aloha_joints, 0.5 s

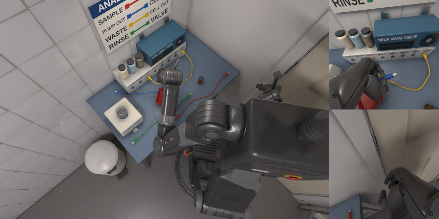R joints 13 12 -56 130 -34 -115 132, 360 -81 131, 64 30 -71, 25 -95 -17, 9, tips 17 30 106, 18 64 107, 6 44 74, -10 40 66, -22 39 60. L joints -12 22 24 132 17 -95 73, 338 392 107, 34 -36 -87, -36 -90 23, 0, tips 17 -37 106, 19 -53 108, 6 -45 62, -10 -42 56, -22 -41 51. Torso joints 370. Base. Camera -196 338 958, 37 6 -93, 18 -98 1
[-0.203, 0.376, 0.415, 2.311, 0.289, -1.653, 1.276, 0.00, 0.017, -0.037, 0.106, 0.019, -0.053, 0.108, 0.006, -0.045, 0.062, -0.010, -0.042, 0.056, -0.022, -0.041, 0.051, 0.222, 0.218, -0.970, 2.269, -0.589, -2.008, 2.302, 0.09, 0.017, 0.030, 0.106, 0.018, 0.064, 0.107, 0.006, 0.044, 0.074, -0.010, 0.040, 0.066, -0.022, 0.039, 0.060, 0.370, 0.000, 0.000, 0.000]

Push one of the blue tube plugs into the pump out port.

[-0.003, 0.251, 0.236, 2.216, -0.078, -1.823, 1.572, 0.00, 0.018, -0.043, 0.103, 0.020, -0.046, 0.104, 0.006, -0.044, 0.063, -0.011, -0.042, 0.056, -0.021, -0.041, 0.051, 0.222, 0.218, -0.970, 2.269, -0.589, -2.008, 2.302, 0.10, 0.017, 0.030, 0.106, 0.018, 0.064, 0.107, 0.006, 0.044, 0.075, -0.010, 0.040, 0.065, -0.021, 0.039, 0.060, 0.370, 0.000, 0.000, 0.000]
